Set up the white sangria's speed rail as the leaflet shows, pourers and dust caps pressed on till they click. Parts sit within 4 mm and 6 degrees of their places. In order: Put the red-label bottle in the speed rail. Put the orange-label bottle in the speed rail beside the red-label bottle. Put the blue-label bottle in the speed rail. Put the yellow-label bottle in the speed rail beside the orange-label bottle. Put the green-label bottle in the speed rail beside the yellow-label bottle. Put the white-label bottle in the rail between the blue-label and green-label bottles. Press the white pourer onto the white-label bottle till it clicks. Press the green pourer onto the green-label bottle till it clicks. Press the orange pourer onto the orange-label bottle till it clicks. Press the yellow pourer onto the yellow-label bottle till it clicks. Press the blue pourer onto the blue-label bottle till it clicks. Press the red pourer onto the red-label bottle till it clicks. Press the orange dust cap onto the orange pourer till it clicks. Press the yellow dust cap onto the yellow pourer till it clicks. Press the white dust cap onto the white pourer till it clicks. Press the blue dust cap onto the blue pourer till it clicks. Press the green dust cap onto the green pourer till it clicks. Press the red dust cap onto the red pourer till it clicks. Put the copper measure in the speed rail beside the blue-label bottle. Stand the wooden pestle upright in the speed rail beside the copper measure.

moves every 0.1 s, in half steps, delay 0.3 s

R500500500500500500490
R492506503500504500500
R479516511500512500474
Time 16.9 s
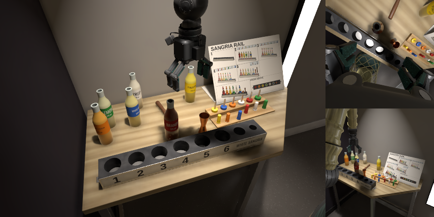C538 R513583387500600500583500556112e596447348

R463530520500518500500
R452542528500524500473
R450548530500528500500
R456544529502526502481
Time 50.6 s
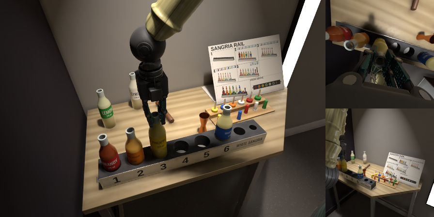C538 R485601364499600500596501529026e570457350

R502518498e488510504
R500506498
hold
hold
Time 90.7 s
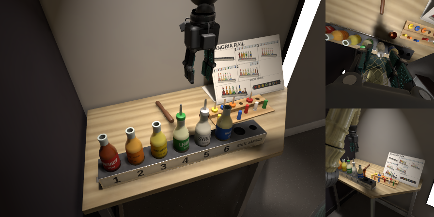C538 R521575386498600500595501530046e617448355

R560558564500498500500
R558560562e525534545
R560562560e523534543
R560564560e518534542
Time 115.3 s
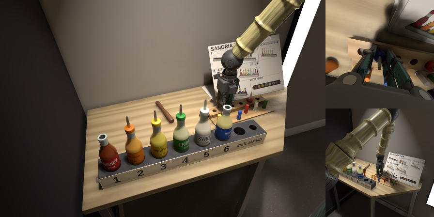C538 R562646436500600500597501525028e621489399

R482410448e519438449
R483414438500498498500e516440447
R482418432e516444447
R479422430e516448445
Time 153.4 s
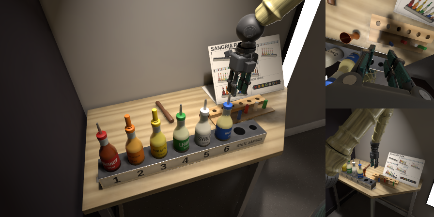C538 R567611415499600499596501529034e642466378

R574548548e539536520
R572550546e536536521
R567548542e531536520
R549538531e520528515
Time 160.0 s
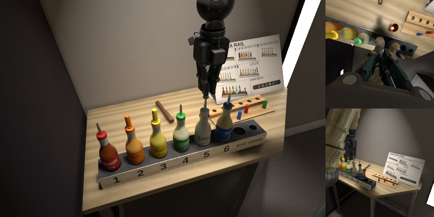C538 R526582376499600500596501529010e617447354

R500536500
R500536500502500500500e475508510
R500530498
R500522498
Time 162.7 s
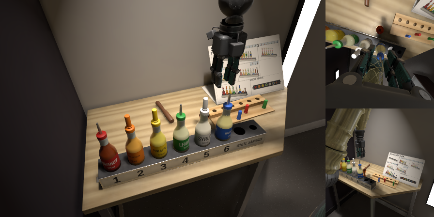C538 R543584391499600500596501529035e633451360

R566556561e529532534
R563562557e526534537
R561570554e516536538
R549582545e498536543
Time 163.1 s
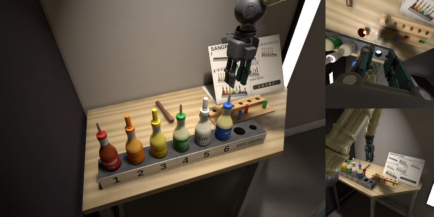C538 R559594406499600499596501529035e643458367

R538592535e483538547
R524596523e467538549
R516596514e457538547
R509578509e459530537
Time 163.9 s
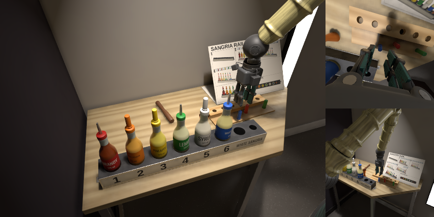C538 R576628421500600499596500529035e640475387

hold
hold
hold
hold
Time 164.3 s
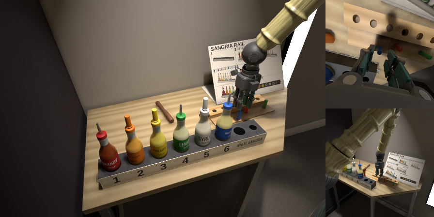C538 R577634422500600500596500529035e637477389

R500526498
R500550498500500500489
R498556500e468528527
R498544502
R500524500
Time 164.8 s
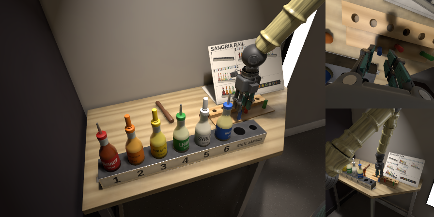C538 R577638421500600500596500529035e635478390

R500506498
hold
R500498500500500500476
R500500500
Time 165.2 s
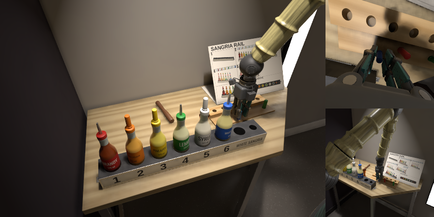C538 R576646422500600499596500529024e629483395

hold
hold
hold
hold
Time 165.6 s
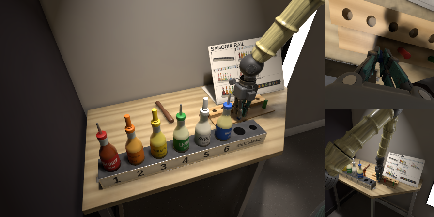C538 R576646422500600500596500529012e629483394

R500474500
R498446498
R493422493e543462465
R486410486e546458459
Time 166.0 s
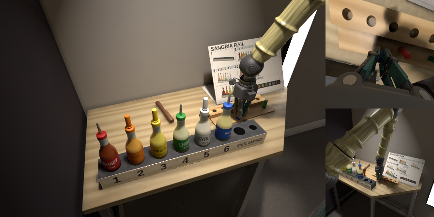C538 R576646422500600499596500529011e629483395

R479408481e538456454
R470410478e525458454
R464412473e518460457
R459412468e512460458
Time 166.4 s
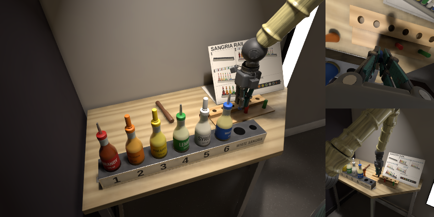C538 R574628420500600500596500529011e638475387

R456416464e508462458
R454420460e504466459
R453424457e500468460
R454424452e500468460
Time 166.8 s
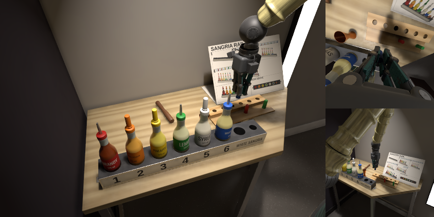C538 R566608414500600500596500529011e642465376

R455430446e496468458
R456438438e492470459
R459450431e490472461
R465462430e489474465
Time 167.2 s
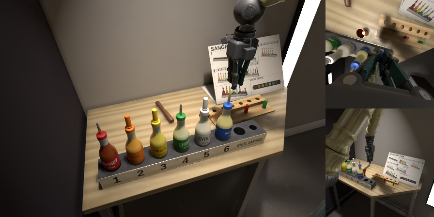C538 R556591404500600500596500529011e642457367

R476476445e492482475
R484486462e496490484
R491494479
R494500489
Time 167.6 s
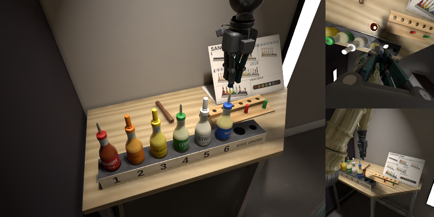C538 R548581389500600500596500529011e639450357

hold
hold
hold
hold
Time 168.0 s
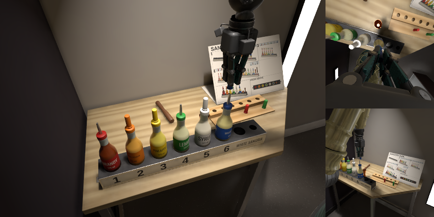C538 R546580385500600500596500529011e638448355

hold
R500508488
R501518480502500502500
R502522486
R501522494
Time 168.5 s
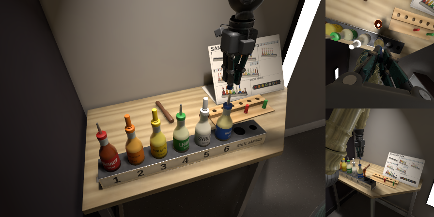C538 R546580385500600500596500529011e638449355

R500530500
R500536500e478508517
R500536500e478508517
R500534500e475506512
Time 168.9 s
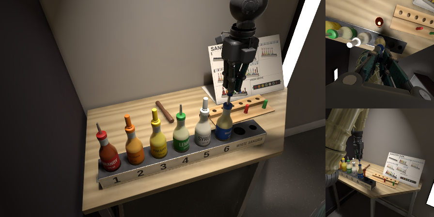C538 R547585382499600501596501529011e635448354

R500530500e477506510
R498522498e483504509
R500516498
R500514500
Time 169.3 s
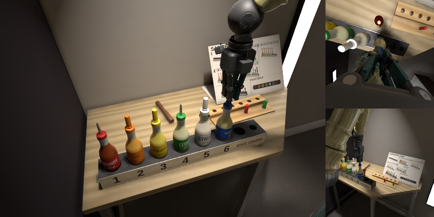C538 R547592382499600500596501529011e629449358

R500510500
R500506500
R500504500
R500502500
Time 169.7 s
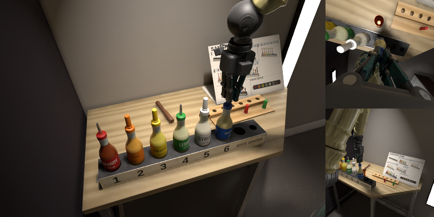C538 R547594382499600501596500529011e628449358

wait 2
R500500498500500500521
hold
R500498500
R500490500500500500505
R500470498
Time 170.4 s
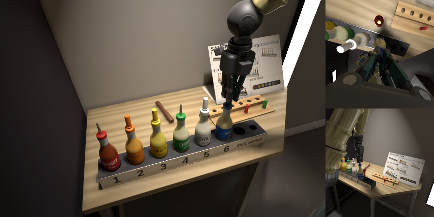C538 R547594382499600500596500529012e628450358

R504448501
R521438519e566498482
R544446538e582508492
R563480555e576518505
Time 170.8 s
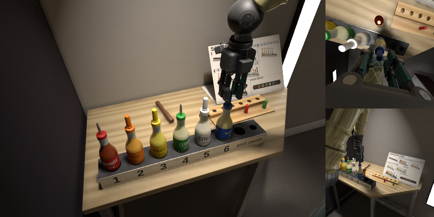C538 R547591382499600500596500529034e631449357

R572512564e562524519
R573532566e550528525
R572540564e544530526
R572546562e538532527
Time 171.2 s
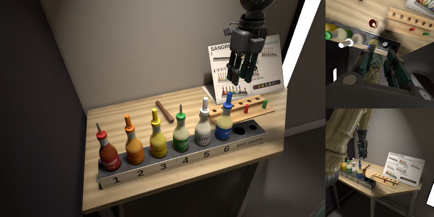C538 R556581390499600500596501529034e647450355

R570550562e532532527
R568556561e529532530
R566558559e525534533
R565562557e523536533
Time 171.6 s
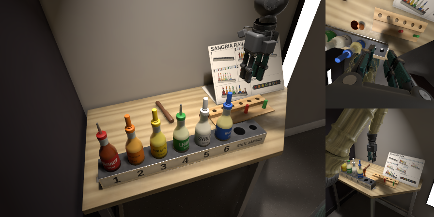C538 R570587402499600500596501529034e658457361

R563564555e519538534
R561568554e516540536
R558570552e514542536
R556574550e512544539
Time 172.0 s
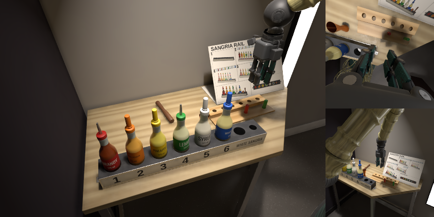C538 R587601417499600500596501529034e666466368

R556574548e512546539
R556574548e512548537
R551568545e511546533
R540552534
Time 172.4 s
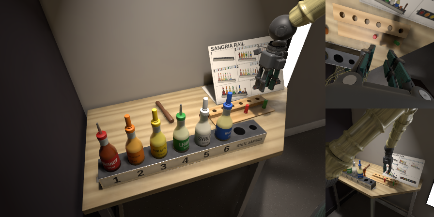C538 R600617429499600500596501529034e670476376

R528536522500500498500
R514520512
R505510505
R502504502
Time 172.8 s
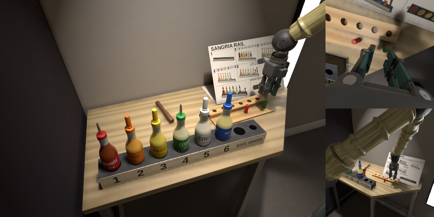C538 R611631439499600500596501529034e674486383

hold
hold
hold
hold
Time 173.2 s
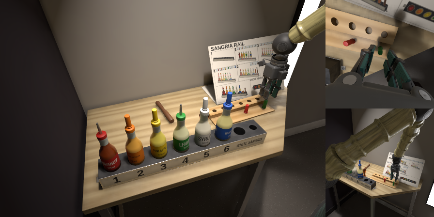C538 R613634440500600499596500529034e673488385

R500524500
R502550500500500500490e487524524
R502556500e488528526
R502546500e487522522
R500524498e492512513
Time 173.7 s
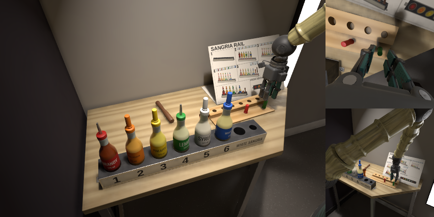C538 R613638440500600499596500529034e672489386

hold
hold
R500498500502500500476
hold
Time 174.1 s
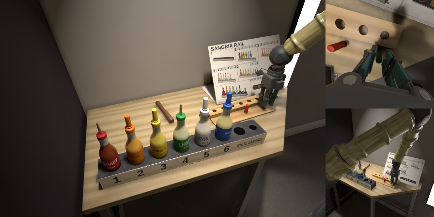C538 R614646440500600499596500529024e670494391

hold
hold
R500500498
hold
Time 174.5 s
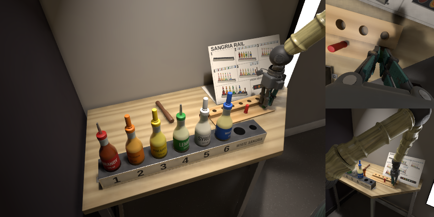C538 R613646441500600500596500529012e669493391

hold
hold
R498470498
R493442495e522474470
R477422483
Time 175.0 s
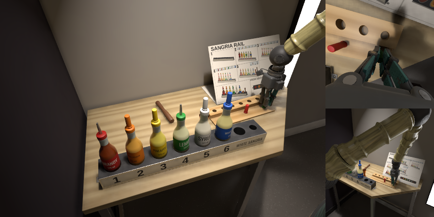C538 R613646440500600500596500529011e669493391

R460414474
R444416466e487448466
R435422459498500500500
R433430456
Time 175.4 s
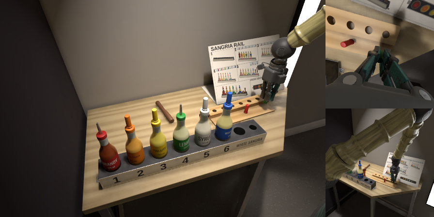C538 R611636439500600501596500529011e672488386

R426438454e466458477
R422444451e465464481
R420446449e461464482
R420450449e455466483
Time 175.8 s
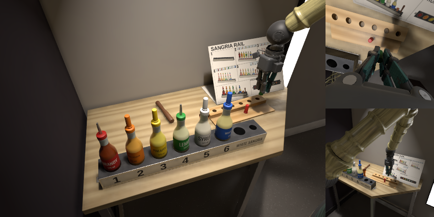C538 R598618431500600500596500529011e667476378

R418454450e453468485
R417456448e453470485
R417456448e451472483
R415458448e449474483
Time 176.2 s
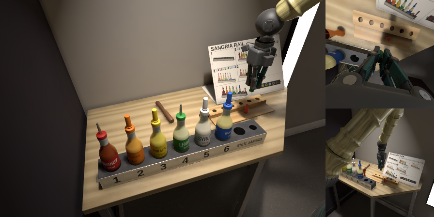C538 R581606420500600500596500529011e657467373

R415458446e447476484
R415460446e447476484
R415462448e445480484
R415462448e445482482
